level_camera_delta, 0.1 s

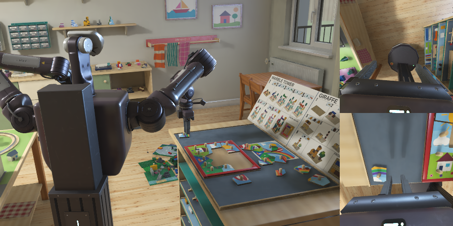R 62 604 1497, 0 100 0, 24 -1 -97, 24. L -437 463 1289, 0 100 0, 100 0 -5, 110. Base. Camera 667, -1 32 95, 100 4 0

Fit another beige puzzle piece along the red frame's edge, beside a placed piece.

R490500542501495500500 L500500500 B500500500
